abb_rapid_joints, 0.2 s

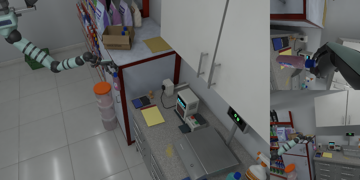R joints 34 41 77 -9 -56 -62, 644 -428 1303, 27 -77 -58, 95 33 0, 22, tips 14 28 124, 22 66 125, 5 64 125, -12 43 56, -28 40 51. Torso joints 527. Base. Camera 378 -1711 2336, 23 69 -69, 93 -36 -6
MoveAbsJ [34.2,41.2,77.3,-9.5,-55.6,-61.8], vmax, fine, tool0;
g_MoveTo 21.6;
Set_thumb [14.5,28.3,123.7];
Set_index [22.2,65.9,125.1];
Set_middle [5.0,64.0,124.9];
Set_ring [-11.8,42.9,55.7];
Set_little [-27.8,40.4,51.2];
Set_torso [527.3];
Set_base [0.0,0.0,0.0];

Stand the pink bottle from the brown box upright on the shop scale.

MoveAbsJ [34.2,41.2,77.3,-9.4,-55.6,-61.9], vmax, fine, tool0;
g_MoveTo 6.7;
Set_thumb [18.5,54.3,114.7];
Set_index [21.3,51.8,121.0];
Set_middle [5.0,51.1,119.2];
Set_ring [-11.7,43.0,55.7];
Set_little [-27.6,40.5,51.2];
Set_base [17.4,-28.2,0.0];
